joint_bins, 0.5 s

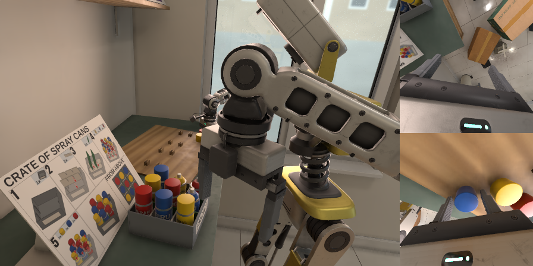R joints 100 104 -125 120 -105 69 -2, 256 -445 26, 0 0 -100, 36 -93 0, 63. L joints 120 74 -96 100 -78 111 -118, 386 395 308, 0 0 -100, -57 82 0, 110. Torso joints 469. Base. Camera 496 709 566, -15 -91 -38, -99 14 6

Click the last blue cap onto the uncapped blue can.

128 128 128 128 128 128 128 72 128 128 128 128 128 128 128 255 128 128 128 128
